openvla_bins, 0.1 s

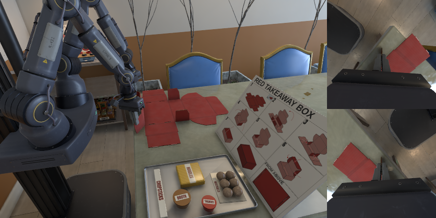R -130 60 886, 14 87 48, -87 -12 47, 2. L -174 -105 1156, 12 81 57, 71 -47 52, 2. Base. Camera 571, -5 -85 -52

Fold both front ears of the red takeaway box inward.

128 128 128 128 128 128 1 128 128 128 128 128 128 1 128 128 128
